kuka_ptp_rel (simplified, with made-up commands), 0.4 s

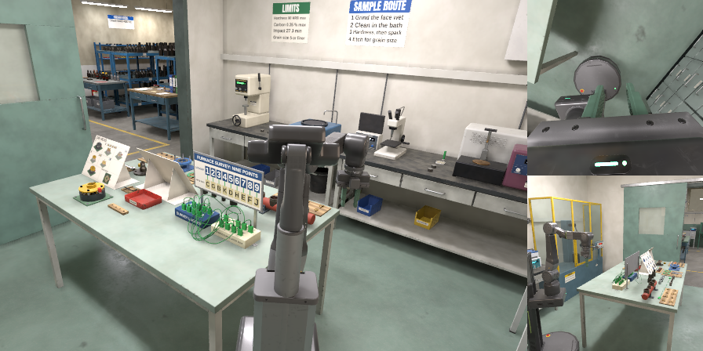R joints 26 14 77 0 89 -26, 400 -239 403, 0 0 -100, 0 -100 0, 34. Torso joints 471. Base. Camera -760 35 948, 93 4 -36, 5 -100 4

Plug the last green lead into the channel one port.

PTP_REL {A1 -0.02, A2 -0.07, A3 0.05, A4 -0.01, A5 0.00, A6 0.02}
SET_base({forward 44.5, left -35.1, turn_left 1.00})
